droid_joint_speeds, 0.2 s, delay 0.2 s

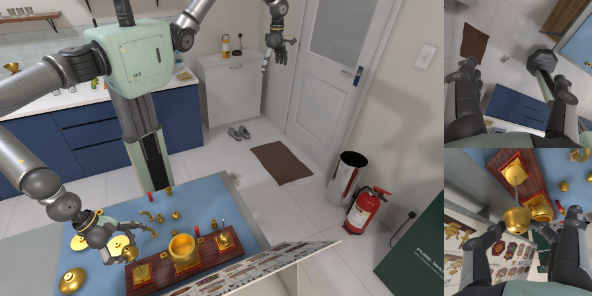R joints 89 75 -114 92 -38 8 -17, 564 -444 219, 38 28 -88, -58 82 1, 37, tips 0 -29 145, 23 88 141, 0 26 146, -23 80 144. L joints -12 137 5 104 -66 41 -149, 455 470 517, 0 0 -100, 0 -100 0, 126, tips 0 76 145, 23 -74 147, 0 -74 147, -23 -74 147. Torso joints 917. Base. Camera 1039 -487 906, -55 55 -63, 73 68 -3

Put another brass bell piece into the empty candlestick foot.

[-0.47, -0.26, -0.04, -0.36, 0.47, 0.06, -0.03, 0.82, 0.000, 0.000, 0.000, 0.000, 0.000, 0.000, 0.000, 0.000, 0.000, 0.000, 0.000, 0.000, 0.01, 0.00, 0.00, 0.00, 0.00, 0.00, 0.00, 0.00, 0.000, 0.000, 0.000, 0.000, 0.000, 0.000, 0.000, 0.000, 0.000, 0.000, 0.000, 0.000, 0.000, 0.000, 0.000, 0.00]
